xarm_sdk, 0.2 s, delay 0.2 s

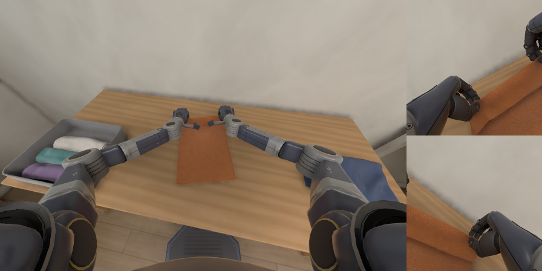R 703 -104 855, 48 10 -87, 87 0 49, 1, tips 16 43 122, 21 59 125, 4 58 125, -13 54 122, -28 56 109. L 684 96 854, 48 -10 -87, -87 1 -48, 0, tips 16 -42 123, 21 -57 126, 4 -57 125, -13 -51 122, -28 -53 109. Base. Head 0 52. Camera 110 0 1426, 62 0 -79, 0 -100 0
right.set_servo_cartesian([702.9, -104.4, 855.0, 150.8, -5.2, 92.6])
right.set_gripper_position(6)
right.move_thumb(16.3, 42.6, 122.0)
right.move_index(21.5, 58.6, 125.4)
right.move_middle(4.4, 57.8, 124.8)
right.move_ring(-12.7, 53.7, 121.8)
right.move_little(-27.6, 55.6, 109.4)
left.set_servo_cartesian([683.9, 96.0, 854.5, -150.9, -5.0, -93.1])
left.set_gripper_position(0)
left.move_thumb(15.6, -42.0, 122.7)
left.move_index(21.3, -57.4, 125.9)
left.move_middle(4.3, -56.6, 124.8)
left.move_ring(-12.7, -51.4, 121.5)
left.move_little(-27.8, -53.3, 109.5)
base.move(0.0, 0.0, 0.0)
head.move(-0.1, 51.7)

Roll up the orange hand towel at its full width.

right.set_servo_cartesian([695.9, -104.7, 854.6, 139.6, -5.1, 92.7])
right.set_gripper_position(0)
right.move_thumb(17.1, 52.3, 118.1)
right.move_index(20.8, 49.7, 122.3)
right.move_middle(4.5, 53.8, 123.5)
right.move_ring(-12.7, 53.6, 121.8)
right.move_little(-27.6, 54.6, 109.4)
left.set_servo_cartesian([677.8, 96.9, 854.3, -139.8, -4.9, -93.1])
left.move_thumb(17.2, -54.3, 117.8)
left.move_index(20.4, -46.2, 121.8)
left.move_middle(4.5, -52.7, 122.9)
left.move_ring(-12.7, -51.5, 121.6)
left.move_little(-27.6, -53.8, 109.5)
base.move(0.1, -0.1, 0.0)
head.move(0.0, 51.7)
